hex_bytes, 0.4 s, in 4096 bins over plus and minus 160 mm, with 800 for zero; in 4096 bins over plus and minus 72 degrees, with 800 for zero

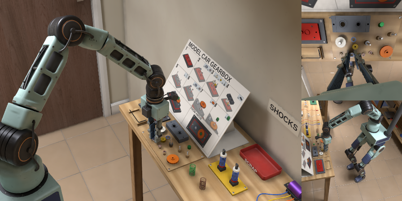R 6 1073 1129, 0 100 0, 66 0 -75, 18. Base. Camera 1104, -1 62 78, 100 1 0

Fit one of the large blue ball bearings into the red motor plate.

8BE71667580080071FE6B800800800
